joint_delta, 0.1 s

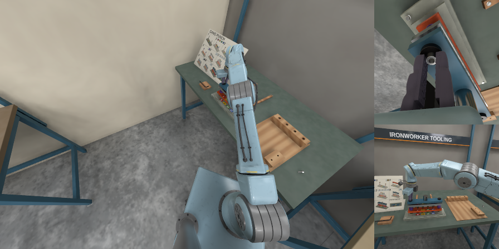R joints -24 69 -28 31 -1 92 132, 763 222 149, 10 2 -99, 51 -86 3, 12. Torso joints 581. Camera 6 209 699, 51 20 -84, 36 -93 0

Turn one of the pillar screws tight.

R498498502504502500499510
